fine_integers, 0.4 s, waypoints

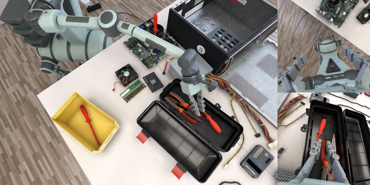R 815 -537 90, 37 -50 -78, -73 -68 9, 17. L 372 23 327, 0 0 -100, 0 -100 0, 116. Camera 610 -748 764, -8 37 -92, 99 9 -5
81531,-53746,9017,24722,-10314,8017,1743,37225,2302,32670,31399,0,-2,11600

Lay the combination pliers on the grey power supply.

81594,-54139,7497,24721,-10306,8011,1749,37228,2282,32663,31403,0,-7,11600
